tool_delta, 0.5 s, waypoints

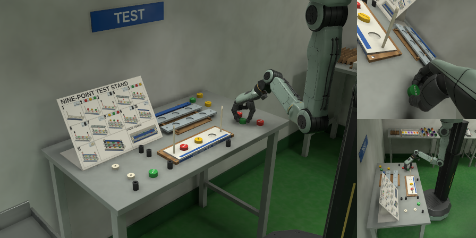R 324 838 1777, 3 100 5, -90 0 43, 28, tips 19 33 148, 31 79 150, 8 79 150, -13 48 73. Base. Camera 863, 0 43 90, 100 0 0

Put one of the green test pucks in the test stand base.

R523509441500500500485t501514497i499491498m500493498r500502495 B500500500
